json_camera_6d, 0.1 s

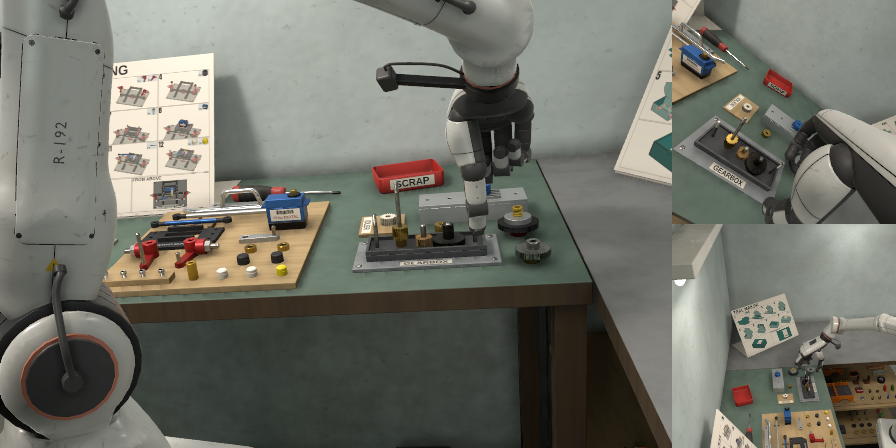R 185 -22 962, 12 93 36, 13 -37 92, 40, tips 21 20 175, 23 100 158, 9 62 106, -14 57 94, -30 56 85. Base. Camera 400, -11 -93 -34
{"arm": {"position": [0.185, -0.022, 0.962], "rotation": [-0.984, 0.066, 0.163, 0.127, -0.372, 0.919], "gripper": 0.040, "thumb": [0.021, 0.020, 0.175], "index": [0.023, 0.100, 0.158], "middle": [0.009, 0.062, 0.106], "ring": [-0.014, 0.057, 0.094], "little": [-0.030, 0.056, 0.085]}, "base": [0.000, 0.000, 0.000]}

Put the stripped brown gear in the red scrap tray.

{"arm": {"position": [0.172, -0.022, 0.969], "rotation": [-0.985, 0.065, 0.162, 0.127, -0.371, 0.920], "gripper": 0.026, "thumb": [0.023, 0.031, 0.156], "index": [0.025, 0.092, 0.156], "middle": [0.009, 0.062, 0.105], "ring": [-0.014, 0.057, 0.093], "little": [-0.030, 0.056, 0.085]}, "base": [0.000, 0.000, 0.000]}
